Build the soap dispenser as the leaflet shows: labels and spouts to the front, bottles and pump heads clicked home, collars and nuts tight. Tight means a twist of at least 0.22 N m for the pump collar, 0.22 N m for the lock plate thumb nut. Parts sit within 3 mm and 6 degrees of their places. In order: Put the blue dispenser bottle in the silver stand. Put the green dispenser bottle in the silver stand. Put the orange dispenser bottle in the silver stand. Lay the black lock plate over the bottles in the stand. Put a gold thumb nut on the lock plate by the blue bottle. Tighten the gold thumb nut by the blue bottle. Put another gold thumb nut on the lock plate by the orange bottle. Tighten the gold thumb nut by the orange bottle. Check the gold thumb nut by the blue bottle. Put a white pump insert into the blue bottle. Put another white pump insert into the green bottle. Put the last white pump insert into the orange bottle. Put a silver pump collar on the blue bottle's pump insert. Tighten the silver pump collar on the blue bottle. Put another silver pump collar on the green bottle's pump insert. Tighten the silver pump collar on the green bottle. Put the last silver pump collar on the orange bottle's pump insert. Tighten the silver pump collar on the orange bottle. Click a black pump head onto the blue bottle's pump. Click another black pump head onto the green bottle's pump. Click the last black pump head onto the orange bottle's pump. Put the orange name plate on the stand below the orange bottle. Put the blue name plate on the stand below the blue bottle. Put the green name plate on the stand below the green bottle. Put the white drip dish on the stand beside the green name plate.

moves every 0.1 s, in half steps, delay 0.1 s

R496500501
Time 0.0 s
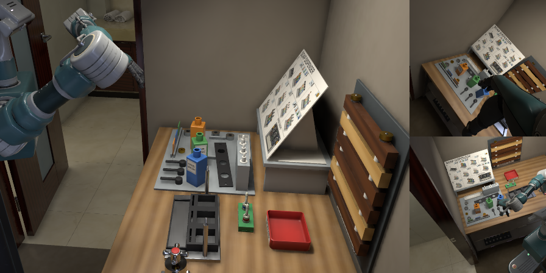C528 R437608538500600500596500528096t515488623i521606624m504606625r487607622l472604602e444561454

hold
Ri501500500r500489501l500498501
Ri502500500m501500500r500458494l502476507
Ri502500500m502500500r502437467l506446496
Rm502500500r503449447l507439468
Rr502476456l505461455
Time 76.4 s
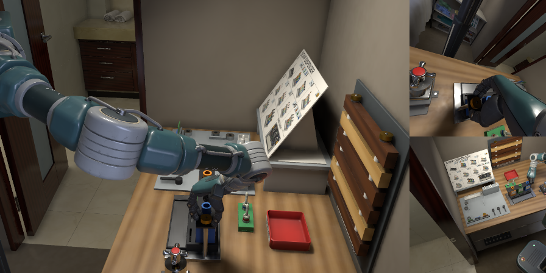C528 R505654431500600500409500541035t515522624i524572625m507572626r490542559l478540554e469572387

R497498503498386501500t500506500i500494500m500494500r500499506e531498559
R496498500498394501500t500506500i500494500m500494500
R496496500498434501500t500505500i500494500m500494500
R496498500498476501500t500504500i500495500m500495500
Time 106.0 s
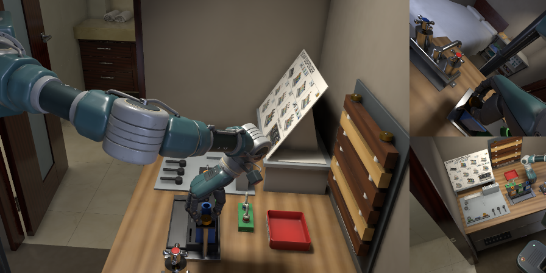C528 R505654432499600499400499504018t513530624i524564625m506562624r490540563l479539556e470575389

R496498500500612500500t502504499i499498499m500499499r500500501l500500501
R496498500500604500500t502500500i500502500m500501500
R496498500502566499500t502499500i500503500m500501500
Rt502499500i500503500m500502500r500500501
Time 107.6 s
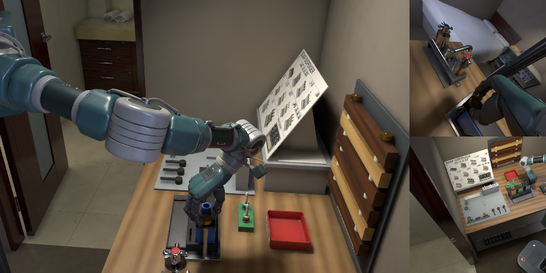C528 R505654432499600499408499461024t515527624i524566626m506565625r490540566l479539560e473574395

R496498501500546500500t502519494i499491497m500492497r500500497e497500493
R496498501500588500500i499490497r500500497l501501497
R496498500500608500500t503520494i498488497m500491497r500500497l501501497
R495498498500612500500t503515496i498491498m500494498r500500498l501500498e468498444
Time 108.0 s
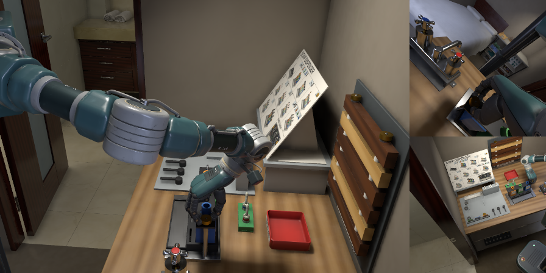C528 R505654432499600499400499493019t514530623i524565625m506562624r490540563l479539557e472574392

R494498500499612498500t502505499i499497499m500498499r500500501l500499501
R494498500501606497500t502500500i500502500m500501500r500500502
R496498500502566499500t502499500i500503500m500502500
R496498500503524501500t502499500i500504500m500503500l500500501
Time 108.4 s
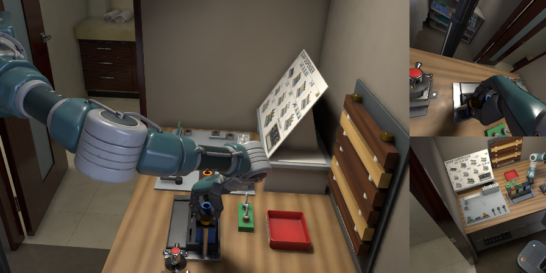C528 R505655432500600499427500568020t512528624i524564625m506562624r490540563l479539556e463573379

R496500501500504500500t502498500i500503500m500503500
R496500501499492498500t502497500i500504500m500504500
R496498501499452498500
R496498501500412500500e545508562
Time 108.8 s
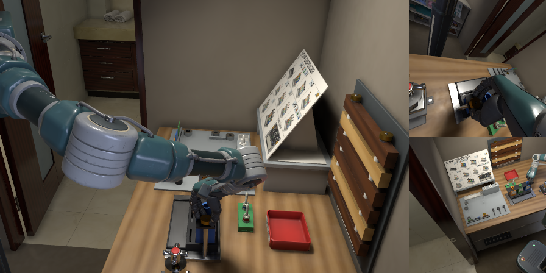C528 R505655432500600499430500571029t514525624i524570625m506567624r490540563l479539557e463574379

R498498505500392500500m500502500r500500501l500500501
R500498504500386500500t501502500i500498500m500499501r500500503l500500502
R496498501498386501500t501504500i500495500m500497501e533498560
R496498500498394501500
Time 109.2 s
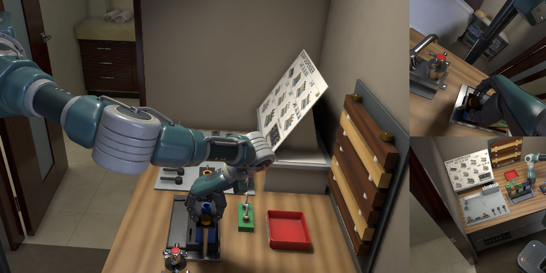C528 R505654432500600500401500511030t514524624i524570625m506569625r490540564l479539558e470575389

R496496501498432501500t500503500i500495500m500495500
R496498501t500503500i500499500m500496500
R498500501499496498500i500498499m500498499
R498500501499508498500t501510497i499495498m500496498r500501498l500501498
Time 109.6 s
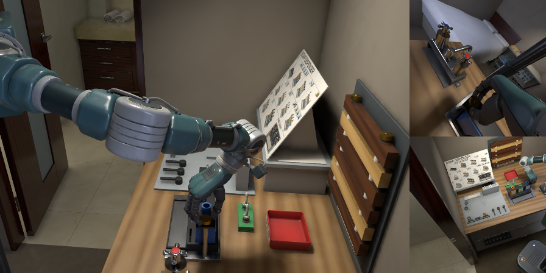C528 R505654432499600499408499461023t515527624i524566626m506564626r490540566l478539559e473574395

R496498501500546500500t501515496i499492498m500494497r500500497l501500497
R496498500500588500500t501514496l501501497e485504471
R497498499500608500500t502515496i499491498m499494498r500500497l501501498
R495498498500612500500t503512497i499493499m499496499l500500499
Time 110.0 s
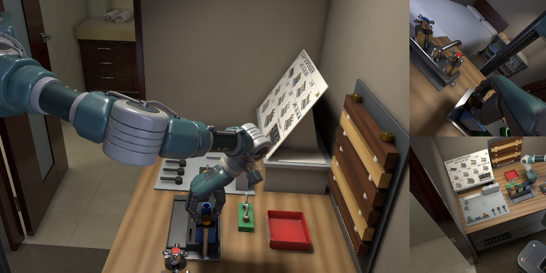C528 R505654432500600499400500493019t513530624i524565625m507562624r490540563l479539557e472574392

R495498498502614499500t502504499i499498499m500499499r500500501l500499500e460496434
R495498498502606499500t502499500i500502500m501501500l500499501
R493498498502566499500t502499500i500503500m501502500
R494498500500524500500t502498500i500503500m500502500
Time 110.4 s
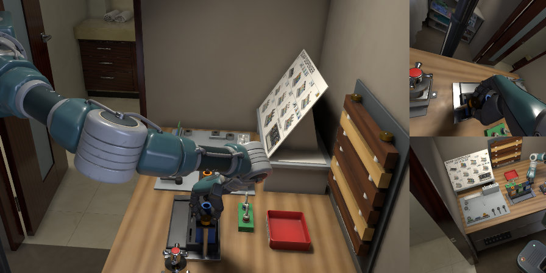C528 R505654432499600499427500568020t512529624i524565625m506563624r491540563l479539556e463573379

Rt502499500i500503500m500502500
R497500503500492500500t502497500i500504500m500503500
R496500501500454500500i500502500
R496498501499412498500t502498500i500501500
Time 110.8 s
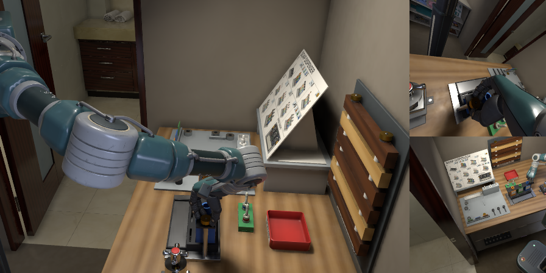C528 R505655432499600499430500571028t513525624i524570625m507566624r491540564l479539557e463574379

R498498505500392500500t501499500i500501500m500503500r500500501l500500501e547506572
R497498503500388500500t501502501i500498501m500499501r500500502l500500503
R496498501500386500500t501504501i500496501m500497501
R496498501498394501500i500495500e524494547
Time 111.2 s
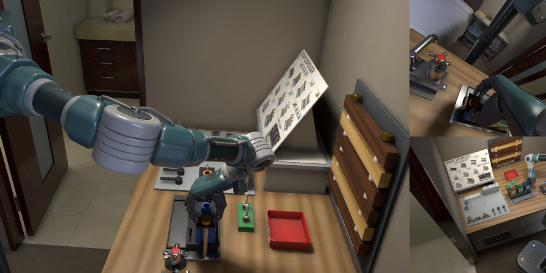C528 R505655432500600500401500511031t514524624i524570625m507568625r491540565l479539558e470575389

R498496501498432501500t500506500i500493500m500495500
R498496501t500504499i499497499m500498499
Rt501511497i499493498m499495498r500501499l500500498
Rt502520493i498489496m499492496r500500497
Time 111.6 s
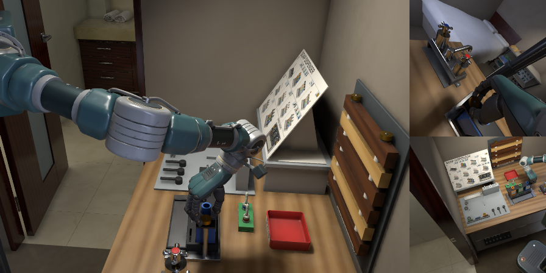C528 R505654432499600500408499461022t515528625i524566626m507564625r491540566l479539560e473574395

R496498501499508498500t502523492i498487496m499491496l501500497
R496498501499546498500i498487496m500491496r499500497
R496498500500588500500r500500497l501501497
R496498500502608499500i498486496m500493498r500500497e477504455
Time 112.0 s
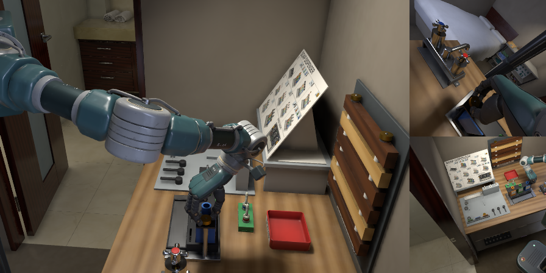C528 R505655432500600499401500484018t514530624i524565625m506561624r490540562l479539556e471575392

R496498500502612499500t503514496i499492498m500496499l500500499
R494498500500612500500t502505499i499498499m500498499r500500501l500499501
R494498500500604500500t502500500i500501500m500500499
R494498500502566499500t502499500i500503500m500501500e468490456
